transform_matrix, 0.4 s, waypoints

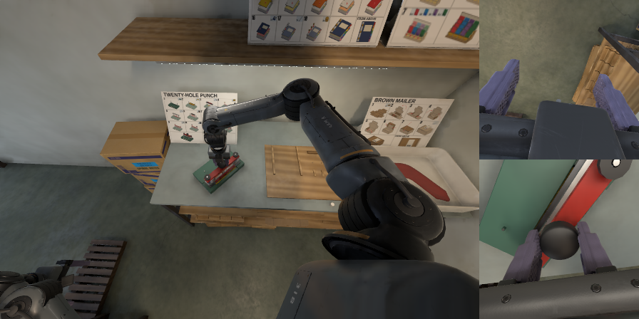R 508 -344 124, 1 -2 -100, -83 -55 1, 45. L 605 302 151, 0 0 -100, 58 -82 0, 94. Base. Camera 200 -57 807, 31 -44 -85, -82 -57 0
right matrix: 0.555 -0.832 0.005 0.508 -0.832 -0.555 -0.017 -0.344 0.017 0.005 -1.000 0.124; gripper: 0.045
left matrix: 0.818 0.576 0.002 0.605 0.576 -0.818 0.001 0.302 0.002 0.000 -1.000 0.151; gripper: 0.094
base: 0.000 0.000 0.000

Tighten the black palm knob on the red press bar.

right matrix: -0.368 -0.930 -0.003 0.505 -0.930 0.368 -0.002 -0.338 0.003 0.002 -1.000 0.123; gripper: 0.039
left matrix: 0.818 0.576 0.000 0.603 0.576 -0.818 0.002 0.303 0.002 -0.002 -1.000 0.151
